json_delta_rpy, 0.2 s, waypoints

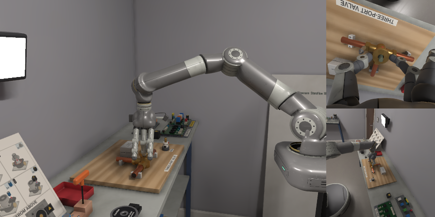R 702 -26 965, 0 0 -100, -15 99 0, 46, tips 0 -35 176, 30 125 157, 0 35 178, -30 125 157. Base. Camera 443 1036 1379, 16 -96 -21, -99 -16 -1

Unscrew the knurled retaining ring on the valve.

{"arm": {"position": {"x": 0.2, "y": -0.1, "z": -0.3}, "rotation": {"roll": 0.0, "pitch": 0.0, "yaw": 25.3}, "grip": 0.18, "thumb": {"thumb_x": 0.0, "thumb_y": 15.0, "thumb_z": -4.6}, "index": {"index_x": 0.0, "index_y": -8.4, "index_z": 6.9}, "middle": {"middle_x": 0.0, "middle_y": -24.7, "middle_z": -8.1}, "ring": {"ring_x": 0.0, "ring_y": -8.4, "ring_z": 6.8}}}
